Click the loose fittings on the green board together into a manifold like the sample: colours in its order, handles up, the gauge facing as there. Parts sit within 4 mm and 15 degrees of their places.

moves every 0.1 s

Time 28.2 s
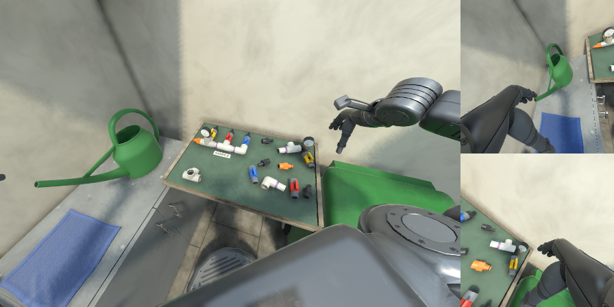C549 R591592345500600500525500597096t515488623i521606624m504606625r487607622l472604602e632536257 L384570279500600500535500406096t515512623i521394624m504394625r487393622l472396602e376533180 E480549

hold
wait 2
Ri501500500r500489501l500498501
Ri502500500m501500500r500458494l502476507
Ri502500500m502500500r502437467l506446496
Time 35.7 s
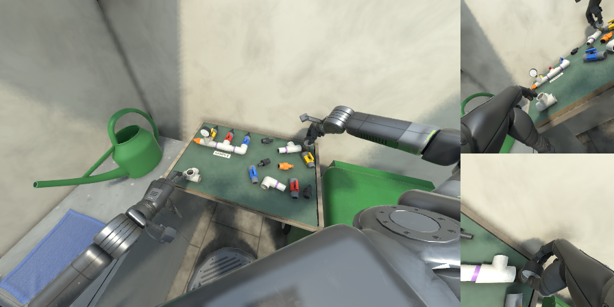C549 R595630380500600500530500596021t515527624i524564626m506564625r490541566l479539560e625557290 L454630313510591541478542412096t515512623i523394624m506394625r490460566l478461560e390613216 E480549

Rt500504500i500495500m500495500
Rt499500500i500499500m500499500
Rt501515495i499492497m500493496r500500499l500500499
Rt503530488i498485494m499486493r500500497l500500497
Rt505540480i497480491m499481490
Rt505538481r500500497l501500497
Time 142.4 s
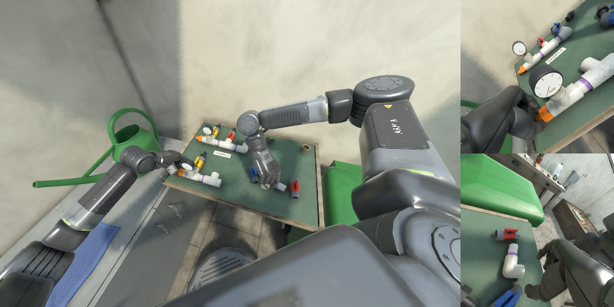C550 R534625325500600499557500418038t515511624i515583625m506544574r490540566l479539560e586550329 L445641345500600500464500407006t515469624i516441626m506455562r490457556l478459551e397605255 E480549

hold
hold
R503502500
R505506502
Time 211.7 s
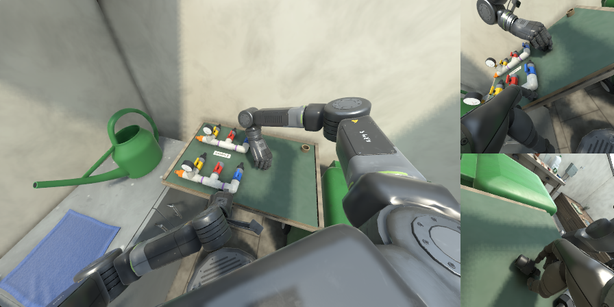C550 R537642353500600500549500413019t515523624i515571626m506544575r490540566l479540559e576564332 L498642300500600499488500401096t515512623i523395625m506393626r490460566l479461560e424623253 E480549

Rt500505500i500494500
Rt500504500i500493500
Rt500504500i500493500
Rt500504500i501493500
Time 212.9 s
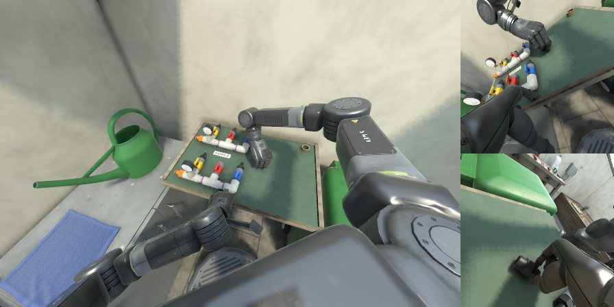C550 R537642353500600500549500413003t515532624i516556626m506544571r490540563l479540556e576564332 L498642300500600499488500401096t515512623i523395625m506393626r490460566l479461560e424623253 E480549

Rm500500497l501501498
Rm500500497r500500497l500501498
hold
Rm500500497r500501497l500500498
hold
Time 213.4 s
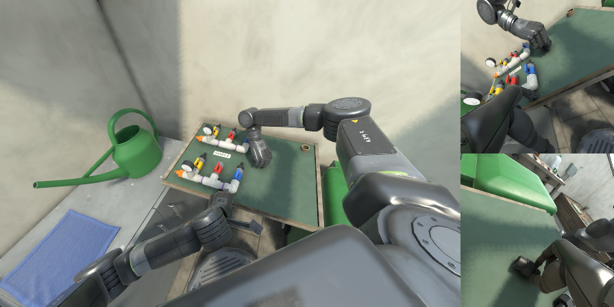C550 R537642353500600500549500413003t515532624i516556626m507544567r490540559l479541553e576564332 L498642300500600499488500401096t515512623i523395625m506393626r490460566l479461560e424623253 E480549

Ri503483493m500500497r500501498l500501498
hold
hold
Rt503518494m500501498r499501499
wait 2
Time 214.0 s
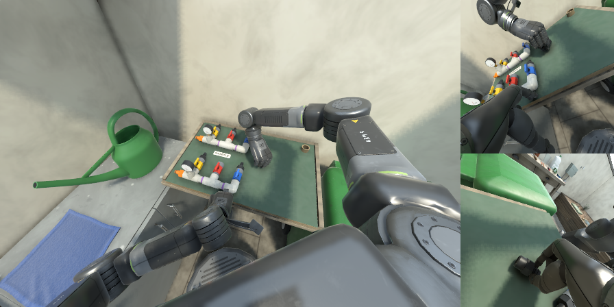C550 R537642353500600500549500413003t515532624i516556626m507545563r490542556l478542551e576564332 L498642300500600499488500401096t515512623i523395625m506393626r490460566l479461560e424623253 E480549

hold
hold
R499494499 L497499497
R499489499500501500500 L493499496
R496484500500506500500 L486499496
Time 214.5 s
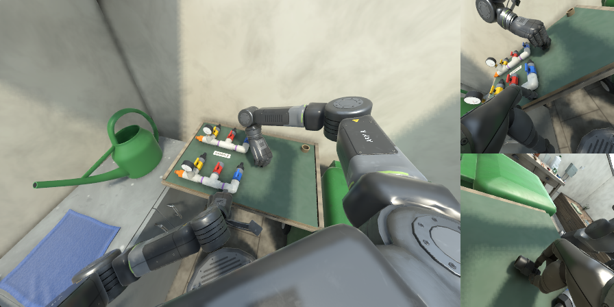C550 R536640353500600500549500413004t515532624i516556626m507545563r490542556l478542551e577564332 L497642299500600499488500401096t515512623i523395625m506393626r490460566l479461560e423623253 E480549

R492483501500512500500 L479499499500501500500e479495495
R487485503500520500500 L472500504e472492495
R483489504500526500500 L467499509501501500500
R481492505500529500500 L467499512501502500500
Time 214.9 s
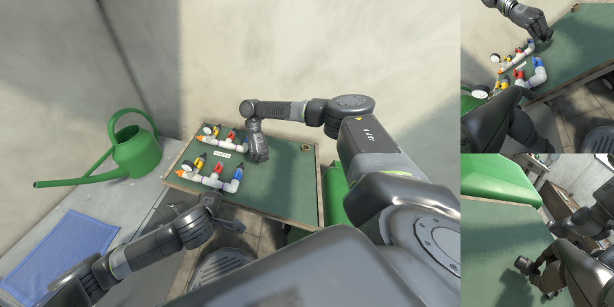C550 R532635355500600500525500403004t515532624i516556626m507545563r490542556l478542551e576563332 L487642301500600500487500401096t515512623i523395625m506393626r490460566l479461560e413620250 E480549

R482493505500531500500e500500500 L470499513
R482494505500531500500e501499500 L478499513
R482494505500531500500 L485499512
R482495504500531500500 L492499509
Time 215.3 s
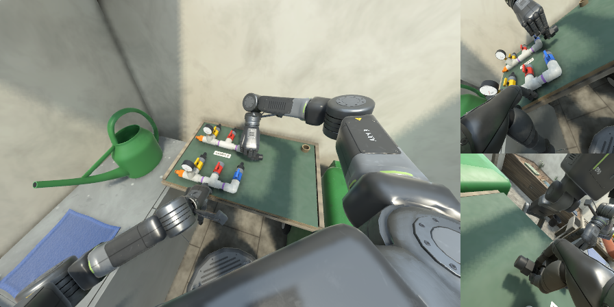C550 R524633357501600500481500402004t515532624i516556626m507545563r490542556l478542551e577563332 L477642307500600500485500401096t515512623i523395625m506393626r490460566l479461560e405616248 E480549

R482495505500531500500 L497499506
R481496505501531500500 L500499503500501500500
R481497505501531500500e511498496
R481497504500531501500e510497497
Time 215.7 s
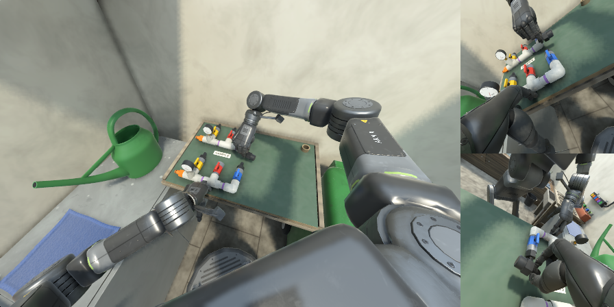C550 R517631360501600500440500420004t515532624i516556626m507545563r490542556l478542551e580563331 L477642308500600500484500401096t515512623i523395625m506393626r490460566l479461560e405615249 E480549

R482497505500530501500
R482498505501530500500
R482499505501531500500
R481498505500531500500
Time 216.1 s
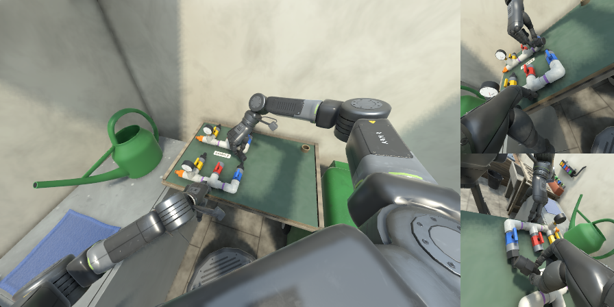C550 R509631363501600500412501453004t515532624i516556626m507545563r490542556l478542551e584563329 L477642309500600500484500401096t515512623i523395625m506393626r490460566l479461560e405616249 E480549

R481497504500531500500e507492498
R481497504501531500500e505490499
R481497504501531500500e504488499
R481498505500531501500e498485502
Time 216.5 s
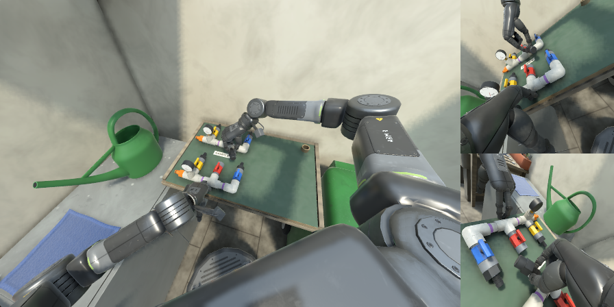C550 R502631365501600499400501496004t515532624i516556626m507545563r490542556l478542551e586560329 L477642309500600500484500401096t515512623i523395625m506393626r490460566l479461560e405616249 E480549

R482499505500530501500e495482503
R484503504501525500500
R487509502501520500500
R493518500500512500500
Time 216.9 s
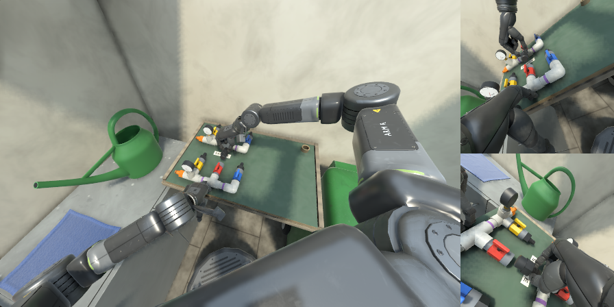C550 R495633367500600500405500531003t515532624i516556626m507545563r490542556l478542551e583554330 L477642309500600500484500401096t515512623i523395625m506393626r490460566l479461560e405616249 E480549

R497521499500506500500
R500519499
R499512499500501500500
R500506499
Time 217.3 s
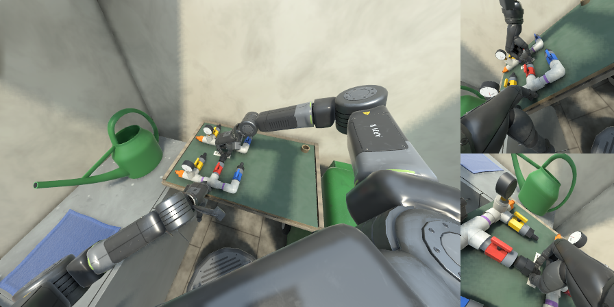C550 R494641367500600499407501536003t515532624i516556626m507545563r490542556l478542551e580557331 L477642309500600500484500401096t515512623i523395625m506393626r490460566l479461560e405616249 E480549

hold
hold
hold
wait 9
R499500498500499500500
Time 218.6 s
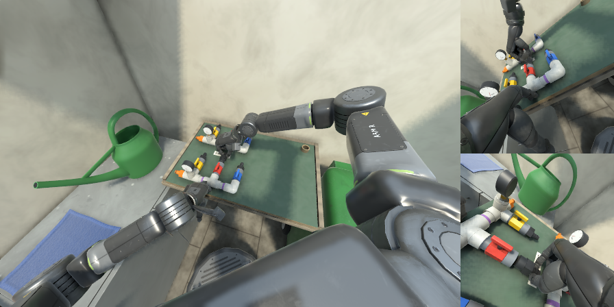C550 R495642367500600499407501537003t515532624i516556626m507545563r490542556l478542551e580557331 L477642309500600500484500401096t515512623i523395625m506393626r490460566l479461560e405616249 E480549

R499500497 L500499499
R499500496 L500499500
R499499494
R498499492 L501498500501499500500
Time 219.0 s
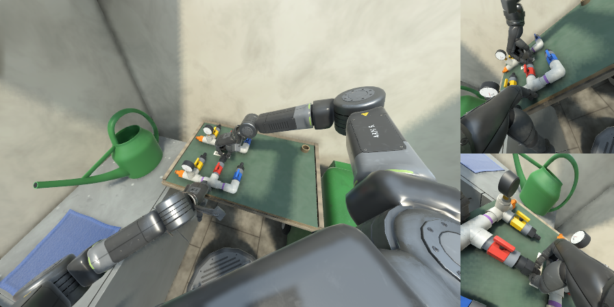C550 R494642366500600499407501536003t515532624i516556626m507545563r490542556l478542551e580558331 L477642309500600500484500401096t515512623i523395625m506393626r490460566l479461560e405616249 E480549

R497499492e498495501
R497498491
R497498491
R497498491
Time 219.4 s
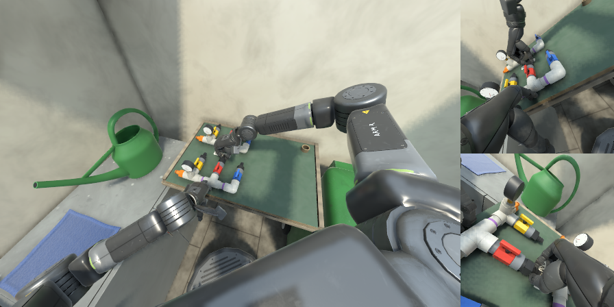C550 R493642363500600499407500536004t515532624i516556626m507545563r490542556l478542551e580556331 L477642309500600501485501401096t515512623i523395625m506393626r490460566l479461560e405616249 E480549

R497499492
R497499493
R498499495
hold
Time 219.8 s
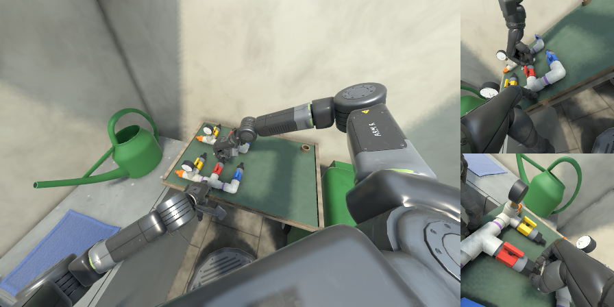C550 R492642361500600499407500536004t515532624i516556626m507545563r490542556l478542551e580556332 L477642309500600501485501401096t515512623i523395625m506393626r490460566l479461560e405616249 E480549

hold
hold
hold
R499499497t504522492i504481492r500501499 L500499501
R498499494t504526490i504477490 L501499504
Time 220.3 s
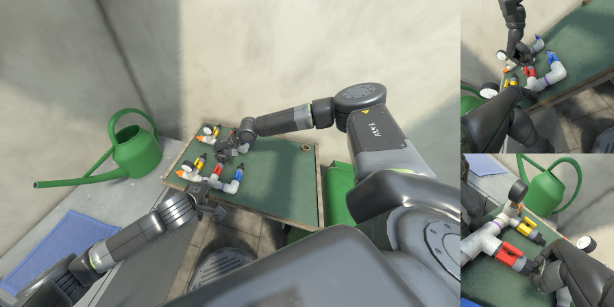C550 R492642361500600499407500536003t517533624i524556626m507545562r490542556l478542551e580556332 L477642310500600501485501401096t515512623i523396625m506395626r490460566l479461560e405616249 E480549

R497500491t503526489i501475488 L502499506
R496500489i497475487 L502499506
R496500489t505526490i502475488 L503500508i501495498m501495499
R495501488 L503500509i501493497m501493498
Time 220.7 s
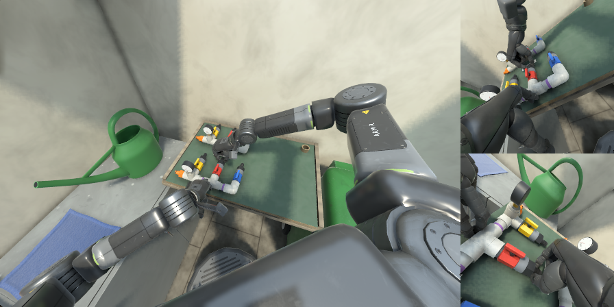C549 R492642359501600500407500536002t512534624i516557626m507545562r490543556l478542551e580556332 L478641312500600501486501401094t515512623i522403627m505403627r490460566l479461560e407616251 E480549

R495501486 L503501510i502489497m502489498
R494501486t506524491i505474488 L503501510499501500500i503485495m502485497
L503502508i503482494m503481496
Li503478493m503477495
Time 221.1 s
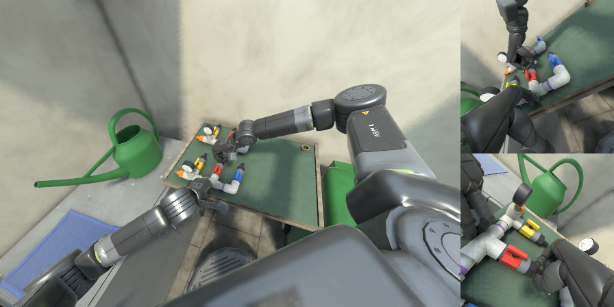C549 R492642358501600501407500537002t509535623i516558626m507545562r490543556l478542551e580556332 L478641313500600502486502401090t515512623i522407627m505407627r490460566l479461560e407616252 E480549

Li504476492m503474495
Li504474490m504472494
Li504473489m504471493
R495502487 L502501508i504472488m504471492
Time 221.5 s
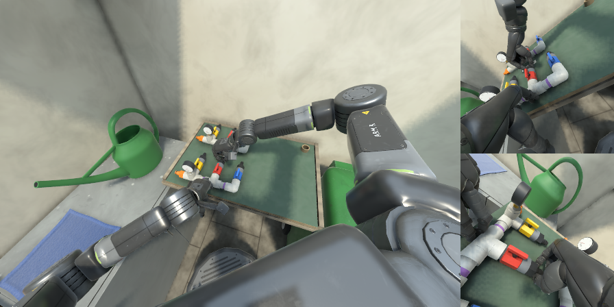C549 R492642359501600501407500538001t508535623i516558626m507545562r490543556l478542551e580556332 L478642313500600502486502401096t515512623i524401626m506401627r490460566l479461560e407616252 E480549

Li503474488m503472491
R494502484 L502500511i503473487m503472491
R493502482 L503500513i503473486m503471490
R492503480 L504500515i503472486m503470490
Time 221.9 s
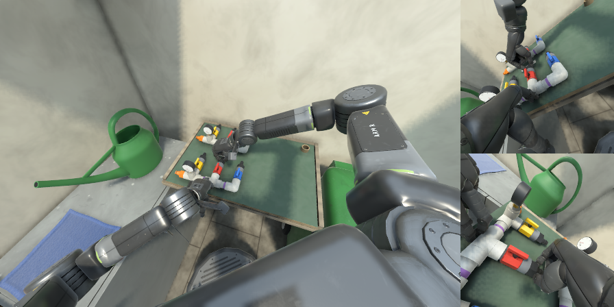C549 R492642359501600502408500538001t507536623i515559626m507545562r490543556l478542551e580557332 L479642313500600501486501401096t515512623i524400626m506400626r490460566l479461560e408616252 E480549

R491503478 L504500515i503471485m503469489
R500500500500500500500 L500500500500500500500t500496501m504472490
Rt510523491i506469486 L500500500i503473487
hold
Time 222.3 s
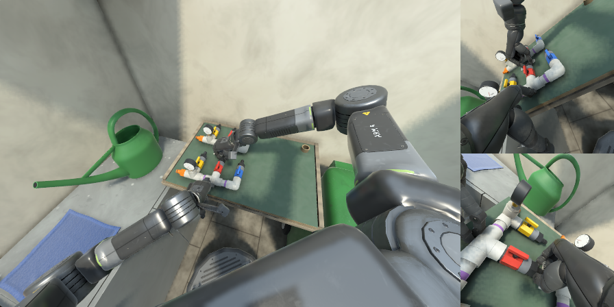C550 R493642361501600503408500540000t508537623i516559626m507545562r490543556l478542551e581557331 L479643311500600501486501401096t515509624i526387621m508386622r490460566l479461560e408617250 E480549

R497499492 Li501488493m501488496
Li500490494m501490496
Lt500502500i500491495m500490497
L499495502t500504499i499489494m500489497
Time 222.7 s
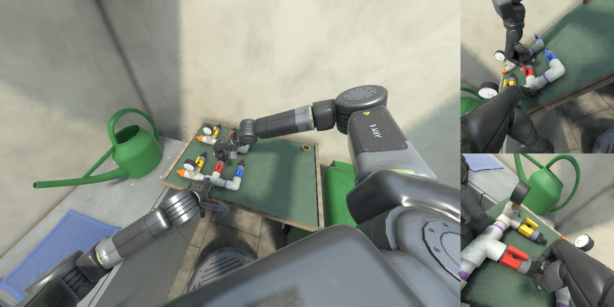C550 R493642361501600503408500540000t508537623i516559626m507545562r490543556l478542551e581557331 L479643311499600500486500401096t515509624i525388622m508387623r490460566l479461560e408616251 E480549

R497500492 L498494497i499489494m500490498
R497499493 L497494494i499490495m500491498
Rt508522492i506472488 L497494492i500493496m500495499
Rt503511497i502486496 L497495493i500496498m500498500
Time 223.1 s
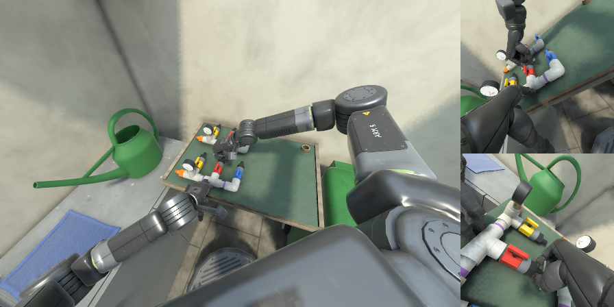C550 R492642359501600502408500539001t510535623i516558626m507545562r490543556l478542551e581557331 L477641309500600501486501401096t515512623i524384620m507381622r490460566l479461560e406616250 E480549

Rt499500500i500501500 Li500498499m500501500
Rt499500500 Li500501500m499508502
Rt500499499i500502499 Li500508504m499511503
Rt501499499i500502499 Li500510504
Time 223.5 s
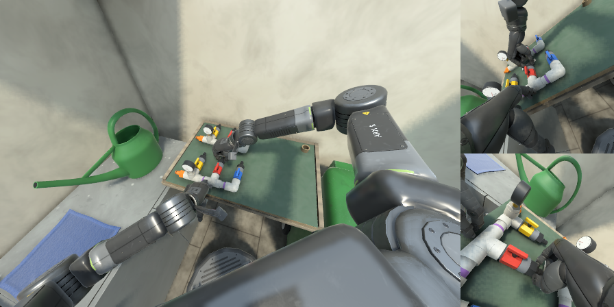C550 R492642359501600502408500539004t508534623i515561626m507545562r490543556l478542551e580557331 L477641308500600501486501401096t515512623i524388622m506390625r490460566l479461560e406616249 E480549

Rt501497500i500503500 Lm500505501
R499499499t503491501i499510500m500500502r500498503l500500502
Rt504492501i499510499m500499507r500498506l501498505
Rt504496501m500499505r500499504l500499503 Li500497499
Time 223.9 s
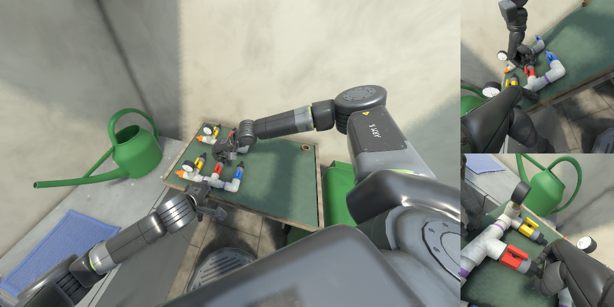C550 R492642359501600502408500538016t512526624i515570625m507544567r490541560l478540555e580557331 L477641308500600501486501401096t515512623i524398625m506393625r490460566l479461560e406616249 E480549

Rt503500500i500500499m500499507r500500502l501498505
R500496499i500497500m500499505r500500502 L499499497
R500491499t502501500m499500505 L498498494
R501483499t502500500r500500502l500500502 L496494491
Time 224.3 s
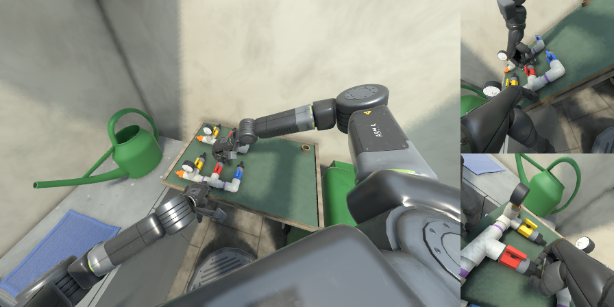C550 R492640359501600502408500538015t514526624i515568625m506543573r490541563l479539558e581556331 L477641307500600501486501401096t515512623i524396625m506393625r490460566l479461560e405616248 E480549

R503475500r500500502 L494488490
R509470504m500500501r500500502 L487481491500498500500
R518468510r500500502 L479474494500497500500
R526469514 L469470496500495500500
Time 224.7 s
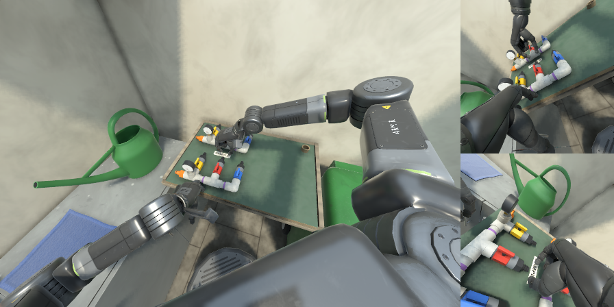C550 R497628363501600502408500539015t515526624i515568625m506543574r490541565l478539559e586551329 L470632304500600501489501401096t515512623i524396625m506393625r490460566l479461560e402614248 E480549

R532469517e525487486 L461469497500494500500e473481495
R536469519e526489485 L456469498500493500500e470478491
R536469519 L455469498500493500500e471477489
R535470519 L455469498500493500500
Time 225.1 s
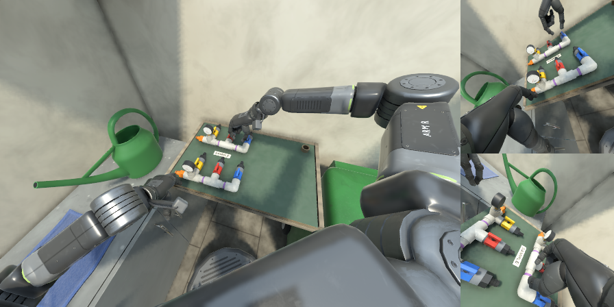C550 R512616371501600502408500539015t515526624i515568625m506543574r490541565l478539559e597546323 L452620304500600501499501400096t515512623i524396625m506393625r490460566l479461560e390606244 E480549

R533472518 L456470498500493500500
R527477515 L456470498500493500500
R519483510 L456470498500493500500
R511490505 L455469497500493500500
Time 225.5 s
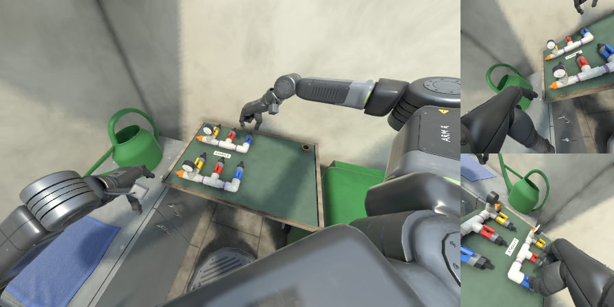C550 R522608376501600502408500538015t515526624i515568625m506543574r490541565l478539559e602546319 L434607303500600501509501400096t515512623i524396625m506393625r490460566l479461560e380596237 E480549

R504495502 L455469496499493500500
L455469496500493500500
L456470496500493500500
L457471497500493500500
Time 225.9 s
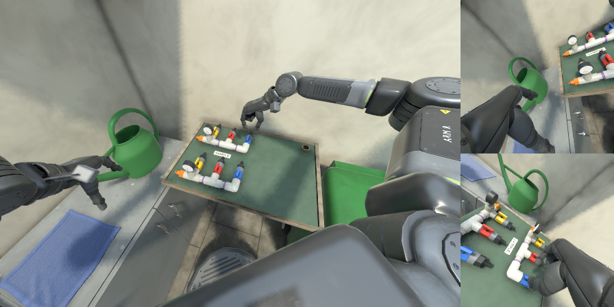C550 R523607377501600502408500538015t515526624i515568625m506543574r490541565l478539559e603546318 L416595302501600501519501402096t515512623i524396625m506393625r490460566l479461560e373586228 E480549

L459471497500493500500
L466476498500494500500
L476483498500496500500
R500499499 L486490499
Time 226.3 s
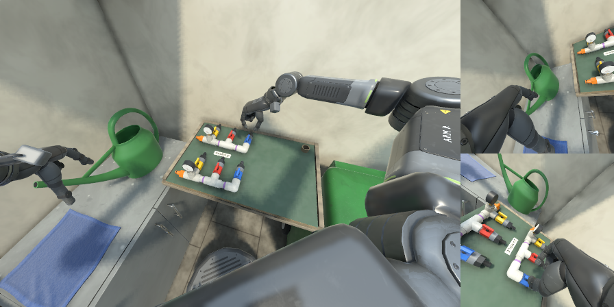C550 R523607377501600502408500538015t515526624i515568625m506543574r490541565l478539559e603546318 L404586302501600501526501403096t515512623i524396625m506393625r490460566l479461560e369578223 E480549

hold
hold
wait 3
R501499499 L501500499
hold
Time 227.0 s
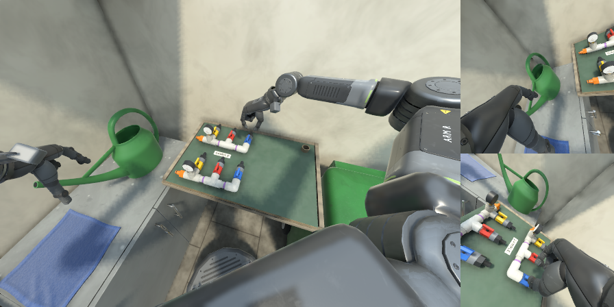C550 R523607377501600502408500538015t515526624i515568625m506543574r490541565l478539559e603546318 L403586302501600501526501403096t515512623i524396625m506393625r490460566l479461560e369578222 E480549

hold
hold
hold
hold
